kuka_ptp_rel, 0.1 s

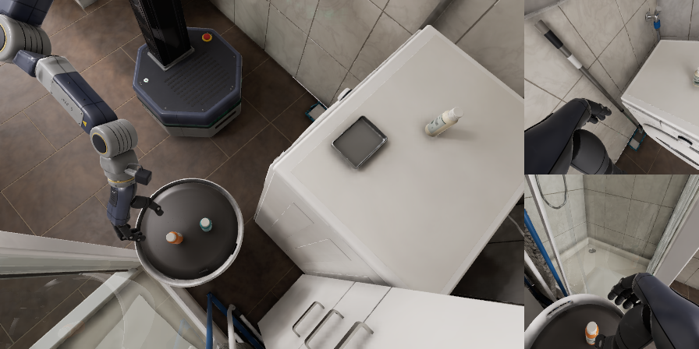R joints 71 58 -84 70 23 -56 102, 580 -523 702, 47 14 -87, 19 -98 -6, 55, tips 14 12 124, 22 82 125, 4 82 125, -13 82 121, -28 85 110. L joints -40 103 44 56 -92 -108 39, 573 145 1116, 5 -16 -99, -47 -88 12, 96, tips 15 12 123, 21 -106 124, 4 -106 125, -13 -107 122, -28 -104 102. Torso joints 441. Camera 804 -432 1461, -16 26 -95, 70 71 8

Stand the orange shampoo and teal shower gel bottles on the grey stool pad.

END
